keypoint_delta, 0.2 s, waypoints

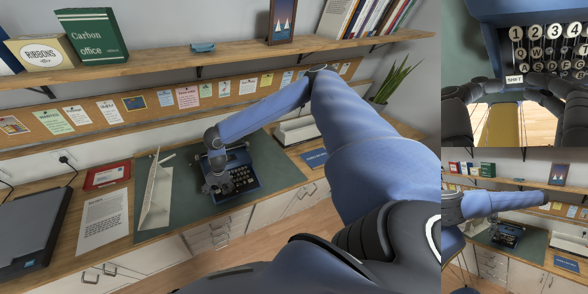R -13 744 406, 0 100 0, 97 0 23, 35, tips 0 -30 158, 15 28 160, -15 27 160. Base. Head -20 45. Camera 817, 0 71 70, 100 0 0

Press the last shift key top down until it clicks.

R497495497484498495493504497t500500500i500500500m500500500 B500500500 E500500
